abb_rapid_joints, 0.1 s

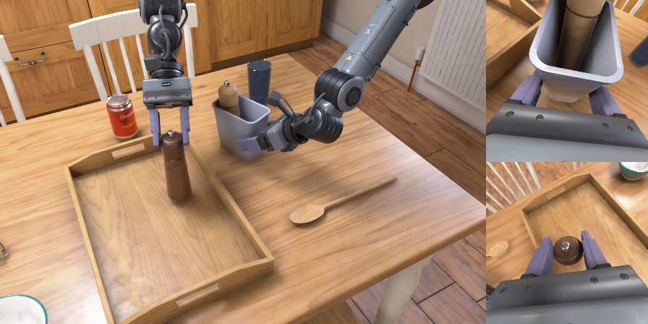R joints 79 23 -110 57 -16 -2 -82, 771 -121 931, 65 38 -66, 50 -87 0, 47. L joints 65 4 -116 30 -20 60 -139, 560 -26 817, -22 -81 -55, -96 26 0, 74. Torso joints 628. Base. Camera 1310 271 1444, -69 -30 -66, -39 92 -1
T_ROB_R: MoveAbsJ [79.4,22.7,-110.4,56.6,-15.6,-2.1,-81.8], vmax, fine, tool0;
T_ROB_R: g_MoveTo 46.9;
T_ROB_L: MoveAbsJ [64.9,4.0,-116.2,29.7,-19.8,60.2,-138.8], vmax, fine, tool0;
T_ROB_L: g_MoveTo 73.8;
Set_torso [628.1];
Set_base [0.0,0.0,0.0];

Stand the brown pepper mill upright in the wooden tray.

T_ROB_R: MoveAbsJ [78.6,21.9,-110.5,54.9,-15.4,-1.4,-81.9], vmax, fine, tool0;
T_ROB_R: g_MoveTo 71.9;
T_ROB_L: MoveAbsJ [64.6,3.9,-116.3,29.4,-19.8,60.2,-138.7], vmax, fine, tool0;
T_ROB_L: g_MoveTo 64.0;
